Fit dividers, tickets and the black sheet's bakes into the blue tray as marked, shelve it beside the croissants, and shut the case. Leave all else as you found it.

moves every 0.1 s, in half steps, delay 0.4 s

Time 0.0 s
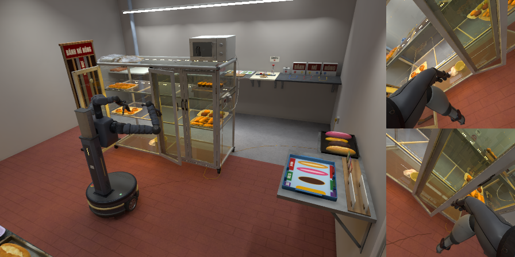C525 R384740851500600500543500591096t515488623i521606624m504606625r487607622l472604602e397738767 L296732883500600500457500410096t515512623i521394624m504394625r487393622l472396602e210703885

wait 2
Li501500500r500511501l500502501
Li502500500m501500500r500542494l502524507
Lm502500500r502564467l506554496
Li502500500r503553447l507562468
Lr502525453l504539454
Lr501504475l502513464
hold
Lr500500498
Lr500500498l501500498
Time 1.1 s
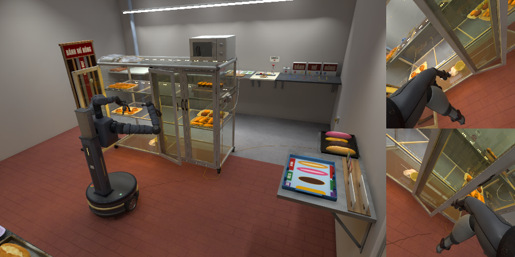C525 R384740851500600500543500591096t515488623i521606624m504606625r487607622l472604602e397738767 L296732883500600500457500410096t515512623i523394624m506394625r489456592l477448599e210703885

Ri501500500r500489501l500498501
Ri502500500m501500500r500458494l502476507 Ll500500498
Rm502500500r502436467l506446496 Ll500500498
Rm502500500r503448447l507438468 Lr500499500
Ri501500500r502476454l504461454
Rr501496475l502487462 Ll500500499
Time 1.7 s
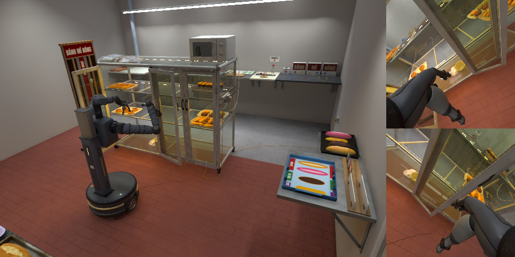C525 R384740851500600500543500591096t515488623i521606624m504606625r487605622l472604602e397738767 L296732883500600500457500410096t515512623i524395624m506394625r490460566l479461562e210703885

Rl500501484
Rr500500498l501500495
R500496500r500500498 L500496500
R500488500l500500498e500488500 L500488500e500488500
R500478500e500476500 L500478500e500476500
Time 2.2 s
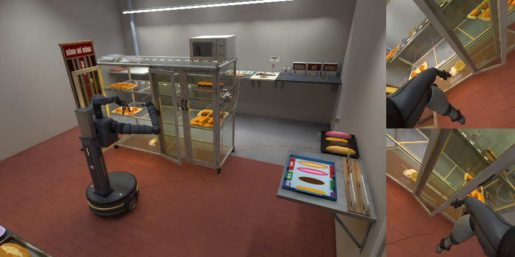C525 R384740851500600500543500591096t515488623i524605624m506606625r490540570l478539566e397738767 L296732883500600500457500410096t515512623i524395624m506394625r490460566l479461560e210703885

R500468500l500500499e500466498 L500468498e500466500
R500458498e500460500 L498458498e500460500
R500450500e501454504 L500448500e500454500
R498448500e499454506 L500448500e502454500
R498450500e500454502 L500452500e500454500
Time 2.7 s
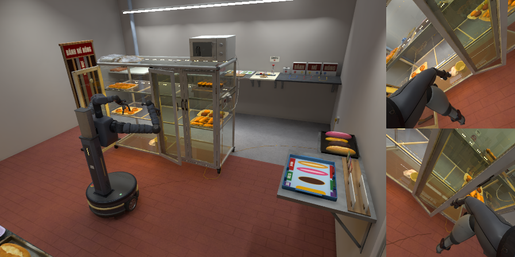C525 R384737851500600500543500591096t515488623i524605624m506606625r490540566l478539560e397735767 L296729883500600500457500410096t515512623i524395624m506394625r490460566l478461560e210700885

R500454500e500454498 L500456500e500456500
R500454498e500456500 L500454500e500454500
R500456498e500456500 L500454500e500456500
R500456500e500456500 L500456500e500456500
R500456500e500456500 L500458500e500456500
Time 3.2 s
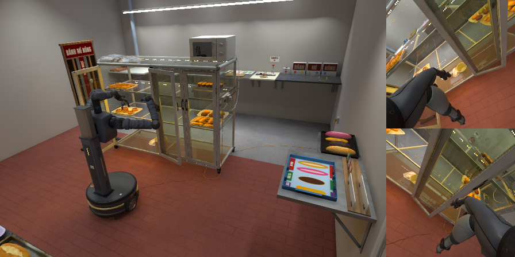C525 R384724851500600500542500591096t515488623i524605624m506606625r490540566l478539560e397723768 L296717883500600500457500410096t515512623i524395624m506394625r490460566l478461560e210688885

R500456500e500456500 L500458500e500456500
R500458500e500456498 L498458498e500458500
R500456500e500456498 L498456498e500456500
R500456500e500456500 L500454500e500454500
R500456500e500456500 L500456500e500454500
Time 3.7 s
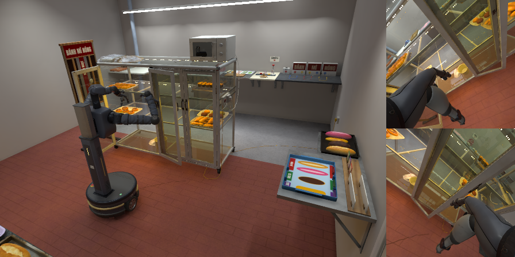C525 R384712851500600500543500591096t515488623i524605624m506606625r490540566l478539560e397711768 L296704883500600500457500410096t515512623i524395624m506394625r490460566l478461560e210676885

R500454500e500454500 L500454500e500456500
R500454500e500456500 L500456500e500456500
R500458498e500458498 L500460500e500458500
R500468500e501460494 L500466500e498462500
R500478500e501470494 L500476500e498470500
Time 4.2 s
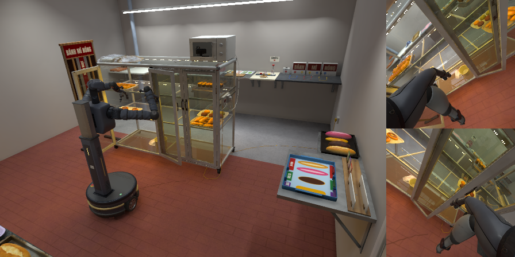C525 R384700851500600500543500591096t515488623i524605624m506606625r490540566l478539560e397699768 L296692883500600500457500410096t515512623i524395624m506394625r490460566l478461560e210664885

R500488500e500484498 L500488500e500486502
Le500494500
hold
hold
hold
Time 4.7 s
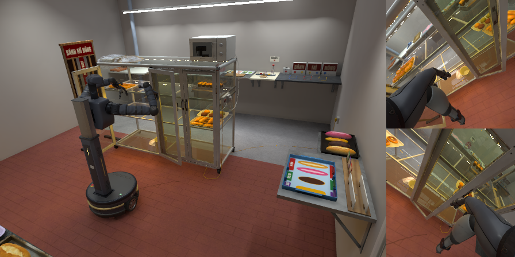C525 R384690851500600500543500590096t515488623i524605624m506606625r490540566l478539560e397688767 L296683883500600500457500410096t515512623i524395624m506394625r490460566l478461560e210653885

hold
R498498500
R495498503502500502500
R488498509505500505500
R480498512506498509500e502494498
R473498516509498514500e501490496
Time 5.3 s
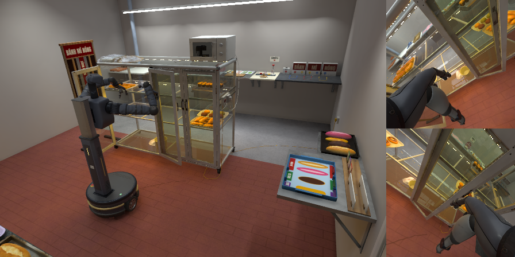C525 R384690851500600500543500591096t515488623i524605624m506606625r490540566l478539560e397688767 L296682883500600500457500410096t515512623i524395624m506394625r490460566l478461560e210652885

R463496520512498518500e501494496
R454494524513498524500e502494498
R449492528515498530500e502494498
R440490527516498535500e501492496
R432486527517498539500e501490496
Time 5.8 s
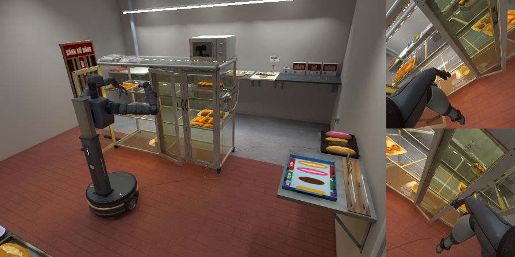C525 R380690854494600505542498591096t515488623i524605624m506606625r490540566l478539560e397687767 L296682883500600500457500410096t515512623i524395624m506394625r490460566l478461560e210652885

R425480524516500546500e504490489
R421474523516502554500e502490491
R420468519513502561500e501490494
R420460517511502567500e502488491
R423454513506504574500e503488487
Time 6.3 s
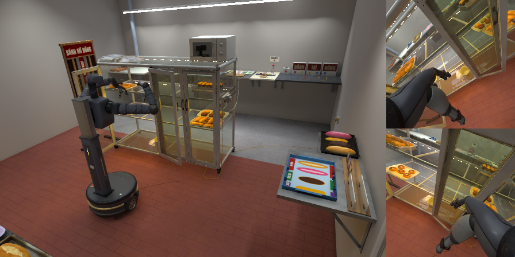C525 R366688861469594516541498591096t515488623i524605624m506606625r490540566l478539560e397685766 L296682883500600500457500410096t515512623i524395624m506394625r490460566l478461560e210652885

R430444509503506581500e502492489
R442438508498508586500e500490492
R455432508493510592500e502490489
R471430508490510596500e503486485
R487428507484512604500e501488487
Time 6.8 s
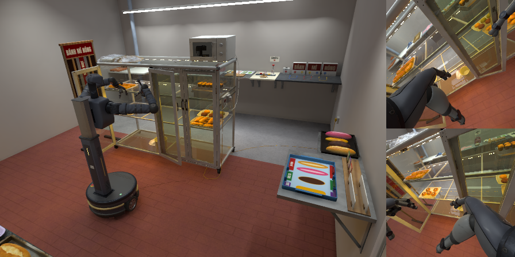C525 R341676867422556527540512591096t515488623i524605624m506606625r490540566l478539560e398682764 L296682883500600500457500410096t515512623i524395624m506394625r490460566l478461560e210653885

R504430507475512612500e501488487
R520438506471510619500e502486483
R543450509467510622500
R555464510466510624500
R559472510466504624500
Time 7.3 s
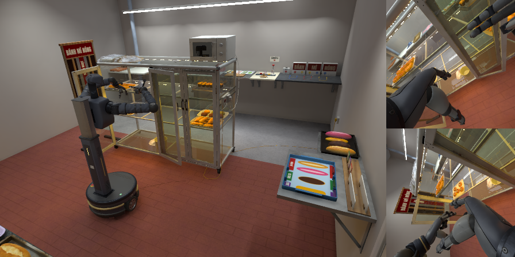C525 R330658869407488534525544586096t515488623i524605624m506606625r490540566l478539560e398679761 L296682883500600500457500410096t515512623i524395624m506394625r490460566l478461560e210653885

R557472508468500624500e499492496 Le498500500
R553480507469496621500e500486500 Le498500500
R550494505471496621500e500486498
R548512504473496619500e500488498
R544524503474498614500e500486498
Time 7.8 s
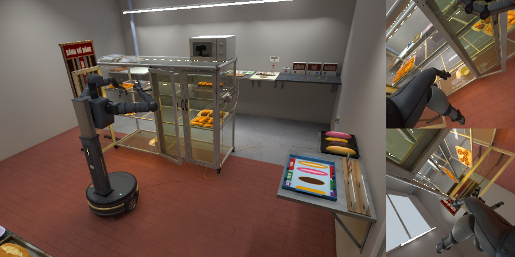C525 R343640873477422558457562566096t515488623i524605624m506606625r490540566l478539560e399676758 L296682883500600500457500410096t515512623i524395624m506394625r490460566l478461560e210652885

R537534500475500612500e500490500
R530542496478504607500e500490500
R523550493479508603500e500486500
R516554488480510596500e500486498
R509554486483512590500e498490502
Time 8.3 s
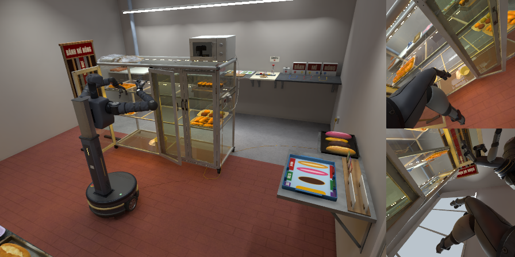C525 R359641875544452576416508554096t515488623i524605624m506606625r490540566l478539560e398672758 L296682883500600500457500410096t515512623i524395624m506394625r490460566l478461560e210653885

R506554482483516583500e500490500
R504552479484518577500e500492500
R501550477486520568500e500494500
R497546476487520562500e500494500
R494542475488520556500e498490500
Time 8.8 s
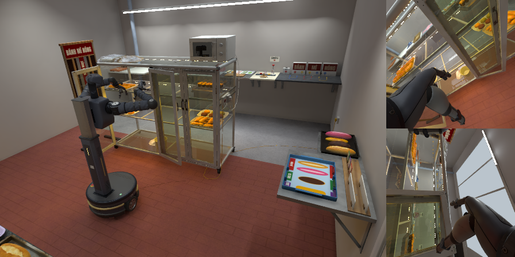C525 R366658872560530574449443564096t515488623i524605624m506606625r490540566l478539560e398669758 L296682883500600500457500410096t515512623i524395624m506394625r490460566l478461560e210652885

R495536477488520548500e500492500
R495532477490520539500e499496504
R495526479491518533500e500492500
R496522482492514528500
R497518484493512522500
